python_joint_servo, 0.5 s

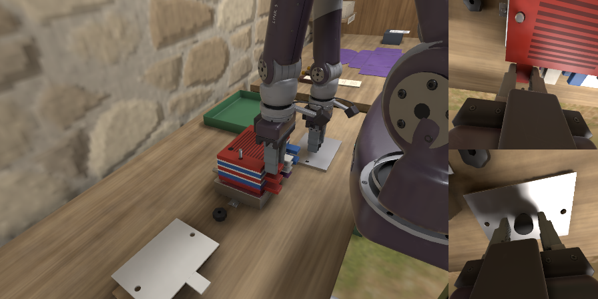R joints 16 32 48 108 1 -7 -17, 294 -257 853, -1 0 -100, 1 -100 0, 50. L joints -36 21 40 105 0 15 36, 313 4 938, 0 0 -100, 0 -100 0, 25. Torso joints 796. Base. Camera 109 478 1324, 49 -67 -56, -83 -55 -6
right.servo_j([0.280, 0.553, 0.833, 1.888, 0.016, -0.123, -0.303])
right.gripper.move(0.050)
left.servo_j([-0.629, 0.363, 0.693, 1.834, 0.006, 0.255, 0.626])
left.gripper.move(0.025)
torso.move(0.796)
base.move(0.000, 0.000, 0.000)

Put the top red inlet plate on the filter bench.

right.servo_j([0.278, 0.468, 0.804, 1.954, 0.021, -0.074, -0.306])
left.servo_j([-0.600, 0.214, 0.608, 1.908, 0.004, 0.415, 0.599])
left.gripper.move(0.001)
